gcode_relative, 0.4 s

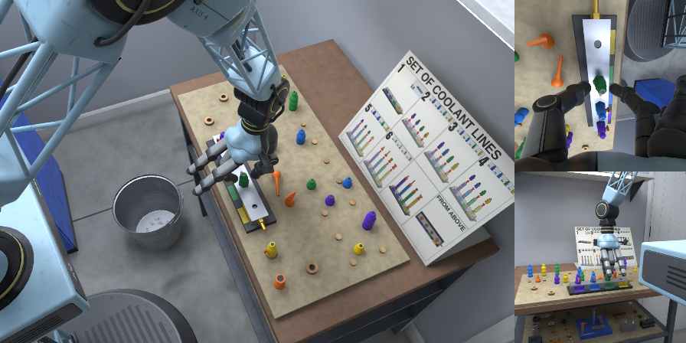R 584 48 90, -14 3 -99, -96 24 15, 32, tips 0 -29 176, 30 125 157, 0 27 178, -30 124 157. Base. Camera 298 -450 957, 30 47 -83, 84 -54 0

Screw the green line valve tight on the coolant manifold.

G91 G1 X-0.8 Y-0.4 Z-7.4 A0.1 B0.1 C3.3 S32.1
